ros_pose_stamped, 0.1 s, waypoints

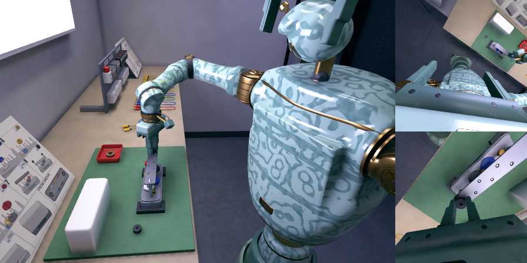R 389 -359 133, 1 -1 -100, 77 64 0, 23. L 298 108 594, 17 0 -99, 0 -100 0, 110. Base. Camera 594 389 631, -40 -78 -48, -90 44 4
right_pose: {position: {x: 0.3895, y: -0.3586, z: 0.1327}, orientation: {x: 0.427, y: 0.904, z: 0.000, w: 0.006}}
right_gripper: {position: 0.0234}
left_pose: {position: {x: 0.2985, y: 0.1078, z: 0.5944}, orientation: {x: 0.996, y: 0.002, z: 0.086, w: 0.001}}
left_gripper: {position: 0.1100}
base: {forward: 0.0000, left: 0.0000, turn_left: 0.000}

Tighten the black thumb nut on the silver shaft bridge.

right_pose: {position: {x: 0.3889, y: -0.3587, z: 0.1333}, orientation: {x: 0.619, y: 0.785, z: 0.004, w: 0.003}}
right_gripper: {position: 0.0137}
left_pose: {position: {x: 0.2982, y: 0.1074, z: 0.5940}, orientation: {x: 0.996, y: 0.002, z: 0.086, w: 0.000}}
base: {forward: -0.0002, left: 0.0001, turn_left: 0.000}
